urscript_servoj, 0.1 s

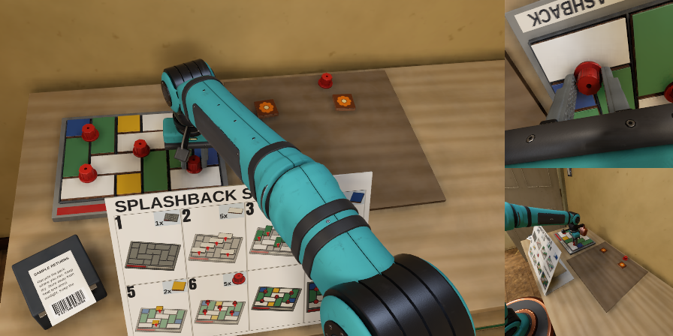R joints -9 9 101 0 70 21, 725 102 47, 0 0 -100, 21 98 0, 32. Base. Camera 111 231 884, 54 -24 -81, -32 -95 6
servoj([-0.1523, 0.1592, 1.7625, -0.0010, 1.2199, 0.3685])
rq_move(181)
set_base([0.000, 0.000, 0.0000])

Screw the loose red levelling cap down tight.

servoj([-0.1501, 0.1579, 1.7647, 0.0049, 1.2174, 0.1870])
set_base([0.000, 0.000, 0.0002])
